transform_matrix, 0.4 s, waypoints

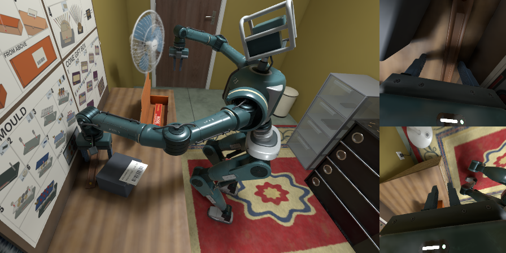R 492 -148 162, 1 2 -100, -92 -40 -2, 24. L 536 525 14, 4 2 -100, 87 48 5, 77. Base. Camera 81 884 634, 20 -74 -64, -93 -35 11
right matrix: 0.400 -0.917 0.009 0.492 -0.917 -0.400 0.018 -0.148 -0.013 -0.016 -1.000 0.162; gripper: 0.024
left matrix: -0.484 0.874 0.042 0.536 0.875 0.484 0.019 0.525 -0.004 0.046 -0.999 0.014; gripper: 0.077
base: 0.000 0.000 0.000

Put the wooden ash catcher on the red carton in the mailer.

right matrix: 0.400 -0.917 0.009 0.492 -0.916 -0.400 0.018 -0.148 -0.013 -0.016 -1.000 0.162
left matrix: -0.484 0.874 0.043 0.536 0.875 0.484 0.019 0.525 -0.004 0.046 -0.999 0.010; gripper: 0.069
